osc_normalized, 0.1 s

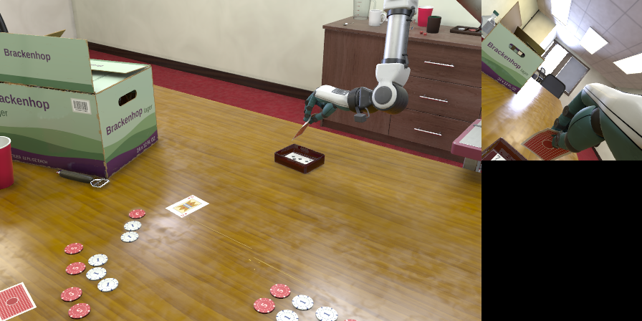R 485 -614 131, -3 -61 -79, 7 -79 60, 0, tips 15 40 125, 25 50 126, 7 52 126, -10 42 59. Camera 1615 64 637, -69 -57 -44, -63 78 -1

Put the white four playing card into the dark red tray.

[0.059, 0.059, 0.005, 0.009, 0.021, -0.104, 1.00, 0.000, 0.000, 0.000, 0.000, 0.000, 0.000, 0.000, 0.000, 0.000, 0.000, 0.000, 0.000]
